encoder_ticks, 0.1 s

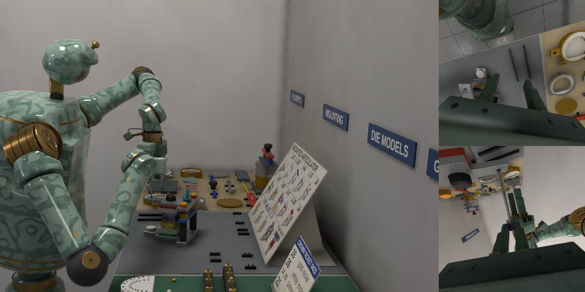R joints 37 28 -35 139 -124 66 150, 349 27 1076, 9 98 -20, -100 10 1, 13. L joints 134 41 -118 136 -98 82 -148, 344 157 1003, 0 -1 -100, 49 87 -1, 50. Torso joints 293. Base. Camera 441 -1476 1426, 7 98 -19, 100 -7 3
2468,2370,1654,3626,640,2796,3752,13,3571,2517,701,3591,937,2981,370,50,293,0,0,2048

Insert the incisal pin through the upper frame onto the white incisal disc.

2451,2374,1650,3623,642,2785,3735,9,3571,2517,701,3591,937,2981,370,50,293,0,0,2048
